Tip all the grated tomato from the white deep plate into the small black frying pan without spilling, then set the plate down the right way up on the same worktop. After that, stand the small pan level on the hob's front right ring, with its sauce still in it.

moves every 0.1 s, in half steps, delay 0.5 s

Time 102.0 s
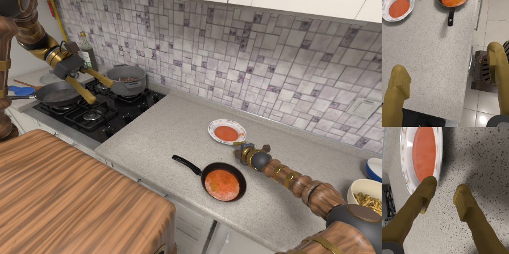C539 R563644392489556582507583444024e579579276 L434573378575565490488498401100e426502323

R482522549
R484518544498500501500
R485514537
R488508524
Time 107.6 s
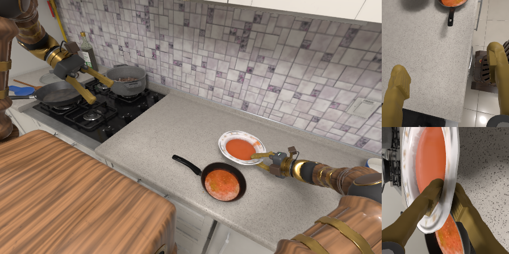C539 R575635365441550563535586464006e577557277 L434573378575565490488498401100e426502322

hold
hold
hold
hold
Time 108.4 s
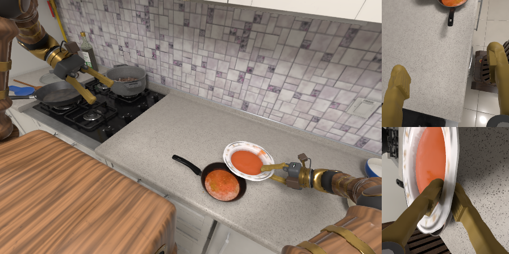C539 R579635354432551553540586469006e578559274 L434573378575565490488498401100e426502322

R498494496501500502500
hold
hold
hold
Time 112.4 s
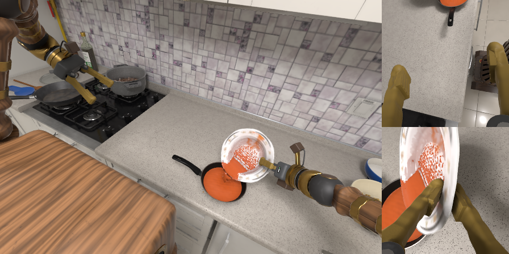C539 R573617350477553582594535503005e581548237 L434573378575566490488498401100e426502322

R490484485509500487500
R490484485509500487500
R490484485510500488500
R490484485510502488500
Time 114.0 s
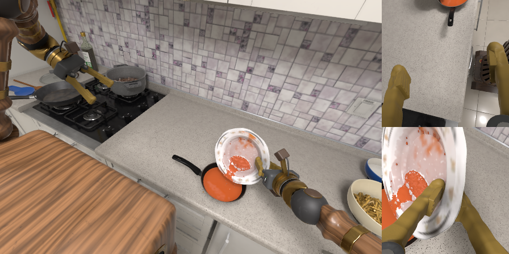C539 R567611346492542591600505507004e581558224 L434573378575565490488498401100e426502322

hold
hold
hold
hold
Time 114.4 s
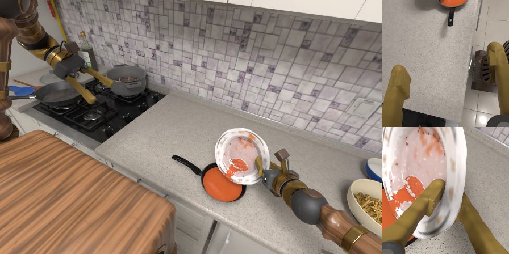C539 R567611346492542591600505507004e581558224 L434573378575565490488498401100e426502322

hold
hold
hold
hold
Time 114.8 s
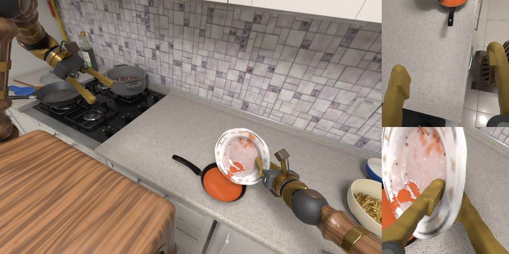C539 R566611346492542591600505507004e581558224 L434573378575565490488498401100e426502322

hold
hold
hold
hold
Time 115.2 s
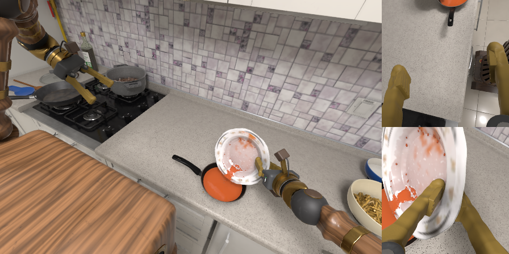C539 R566611346492542591600505507004e581558224 L434573378575565490488498401100e426502322

hold
hold
hold
hold
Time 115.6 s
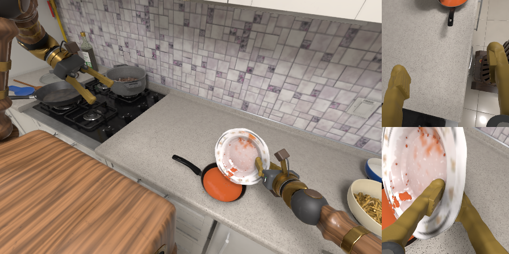C539 R567611346492542591600505507004e581558224 L434573378575565490488498401100e426502322

hold
hold
hold
hold
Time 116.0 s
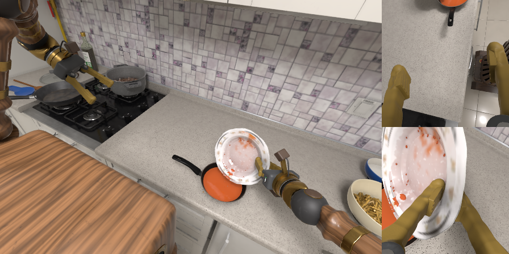C539 R566611346492542591600505507004e581558224 L434573378575565490488498401100e426502322

hold
hold
hold
hold
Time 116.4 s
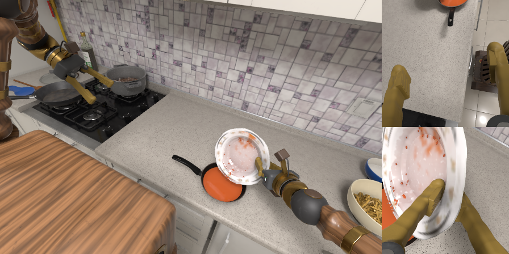C539 R567611346492542591600505507004e581558224 L434573378575565490488498401100e426502322

hold
hold
hold
hold
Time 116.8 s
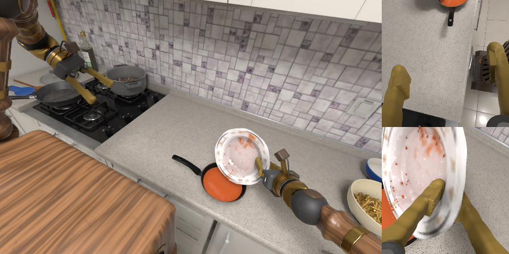C539 R566611346492542591600505507004e581558224 L434573378575565490488498401100e426502322

hold
hold
hold
hold
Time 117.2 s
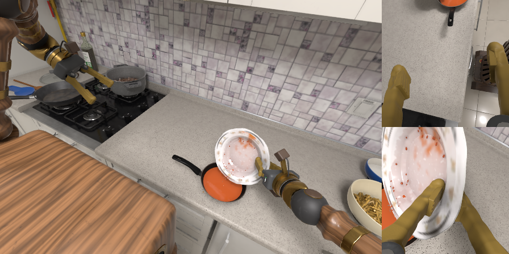C539 R566611346492542591600505507004e581558224 L434573378575565490488498401100e426502322

hold
hold
hold
hold
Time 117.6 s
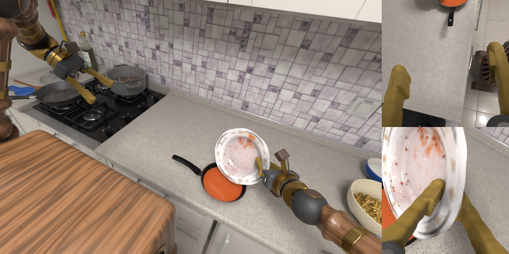C539 R566611346492542591600505507004e581558224 L434573378575565490488498401100e426502322

hold
hold
hold
hold
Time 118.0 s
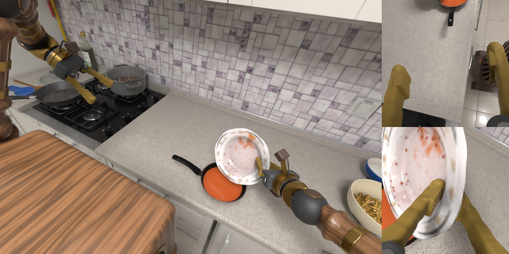C539 R566611346492542591600505507004e581558224 L434573378575565490488498401100e426502322

hold
hold
hold
hold
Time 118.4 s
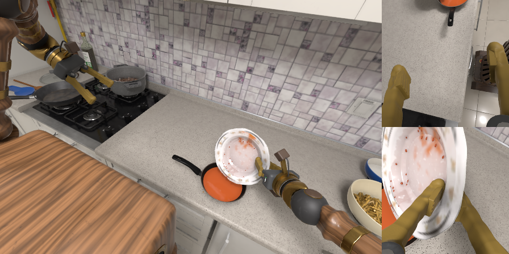C539 R566611346492542591600505507004e581558224 L434573378575565490488498401100e426502322

hold
hold
hold
hold
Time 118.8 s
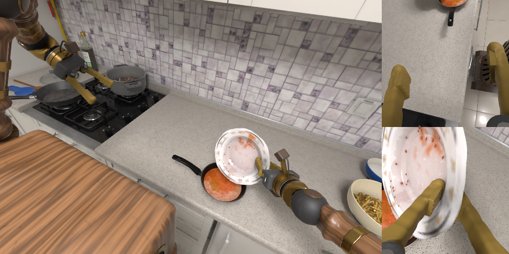C539 R566611346492542591600505507004e581558224 L434573378575565490488498401100e426502322

hold
hold
hold
hold
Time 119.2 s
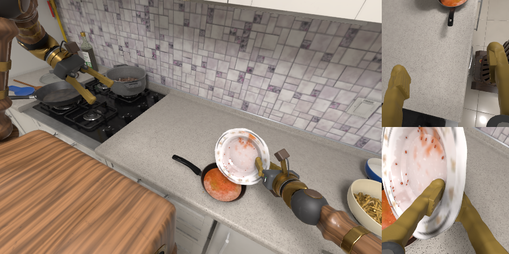C539 R566611346492542591600505507004e581558224 L434573378575565490488498401100e426502322

hold
hold
hold
hold
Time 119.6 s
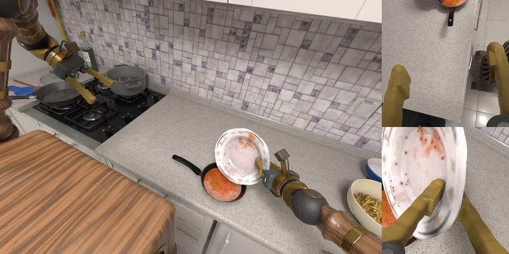C539 R566611346492542591600505507004e581558224 L434573378575565490488498401100e426502322

hold
hold
hold
hold
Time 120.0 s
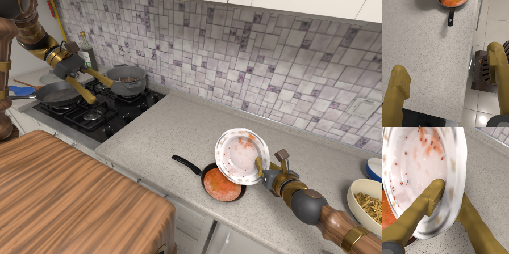C539 R566611346492542591600505507004e581558224 L434573378575565490488498401100e426502322

hold
hold
hold
R504494491498500505500
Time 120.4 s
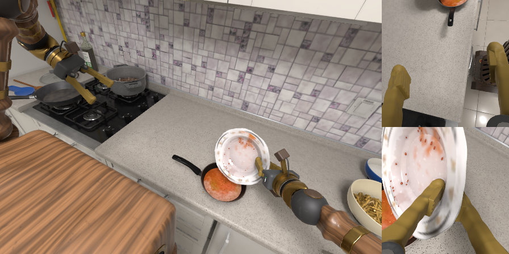C539 R566611346492542591600505507004e581558224 L434573378575565490488498401100e426502322

R508498494496500509500
R514502497490500516500
R516506501487500522500
R521510507483500529500
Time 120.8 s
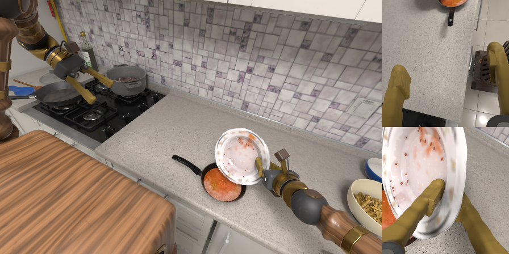C539 R566611346492542591600505507004e581558224 L434573378575565490488498401100e426502322

R525514510479500535500
R526518512477500539500
R525520510478502540500
R522522509478502540500
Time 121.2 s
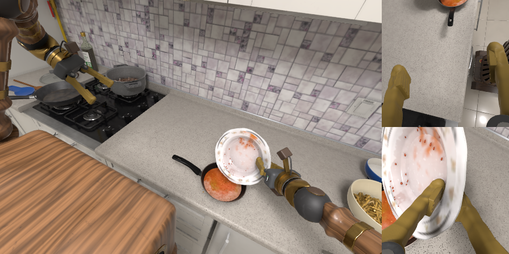C539 R568612347489544589599511506004e581556226 L434573378575565490488498401100e426502322

R519522511478502540500
R514522515479504538500e495488610
R507522523480508537500e495498610
R500520536484514535500
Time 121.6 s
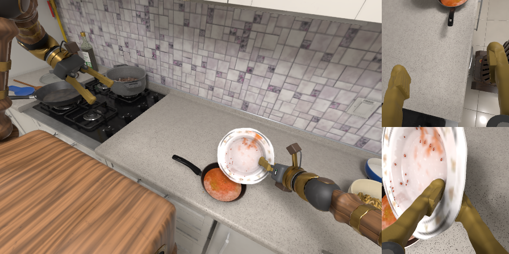C539 R572616350479552583595532504004e581549233 L434573378575565490489498401100e426502322

R493518548488520533500
R486516561491528531500
R479514569493532530500
R477514574495536530500
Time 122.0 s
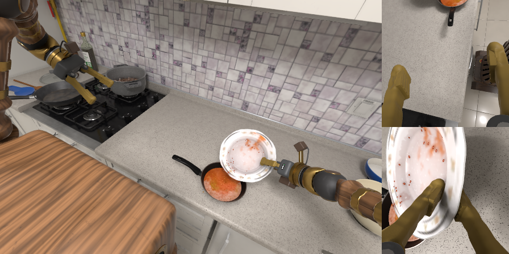C539 R575621353468557575585552497004e580545245 L434573378575566490489498401100e426502322

R474514578495536530500
R475514580495538530500
R474514582494536528500
R473514585494536528500
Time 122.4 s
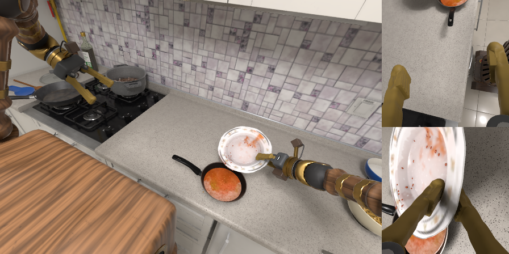C539 R574624362466557575573567483004e579545257 L434573378575566490489498401100e426502322

R470516587495536530500
R467518590495538530500
R467522590495538530500
R467526586493536526500
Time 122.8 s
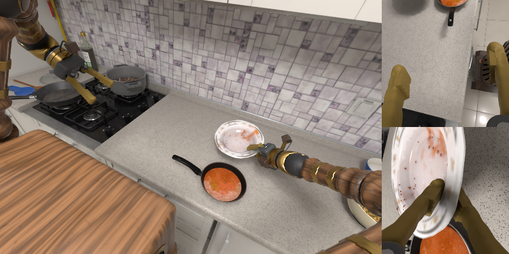C539 R569628378474555579552577464005e578551269 L434573378575566490489498401100e426502322

R470532578492532524500
R473542563492526520500
R480550546491522513500
R486556525493514508500
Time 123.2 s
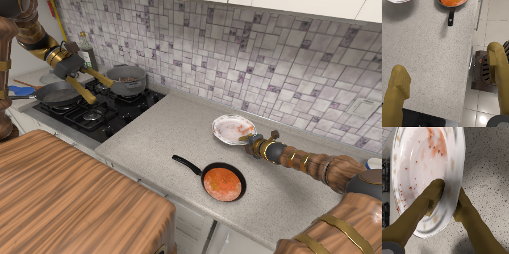C539 R564631394481555581530582451005e574558282 L434573378575566490489498401100e427502322

R493558508493510504500
R496552496
R497542490496504500500
R497532486497502499500
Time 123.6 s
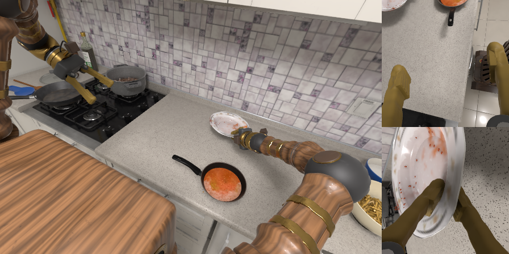C539 R561637406486558580512581443005e568561293 L434573378575566490489498401100e427502322

R496522487499500498518
hold
hold
hold
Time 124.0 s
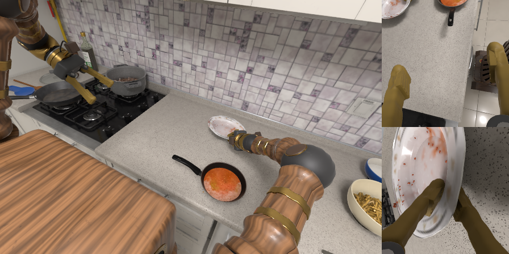C539 R560646410489561578507579439005e561566301 L434573378575566490488498401100e426502322

hold
hold
R496506484
hold
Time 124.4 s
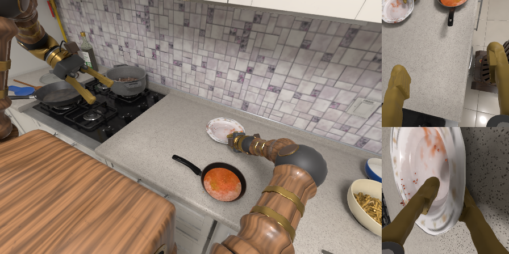C539 R559649410489562577508578438023e560568303 L434573378575565490488498401100e426502322

R496506484
R496506484
hold
R496506484
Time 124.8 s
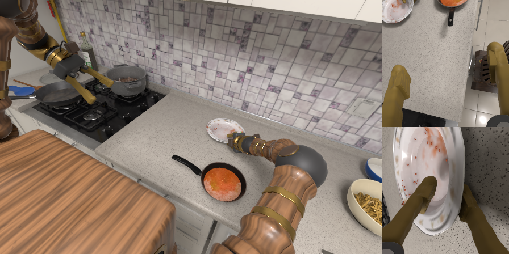C539 R560649410489562578508578438024e560568303 L434573378575565490488498401100e426502322

hold
hold
R496504475 L510508493
R498502465 L524518490501502502495
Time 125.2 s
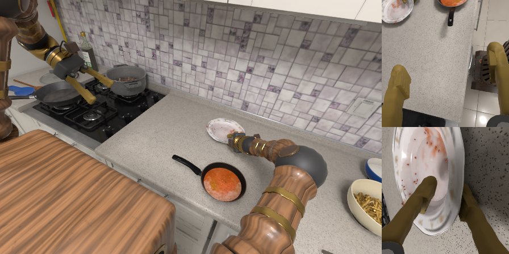C539 R560650410489562578508578438024e560568303 L434573378575565490488498401100e426502322

R498496447 L544532485501504502500
R497490432 L562542480502506504489e526516516
R500478415 L580554476502508504500e518512513
R504466402498500501504 L594562473502510504494e505508515
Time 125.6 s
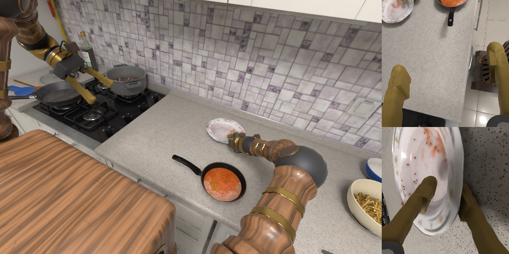C539 R560650410489562578508578438024e560568303 L434573378575565490488498401100e426502322

R511454392 L603570469502510504500e495506525
R517446386499500503506 L607572468503510505495e487506536
R527446384 L610572469504510504500e487510549
R534446380501500502505 L612572468504510504494e503522559
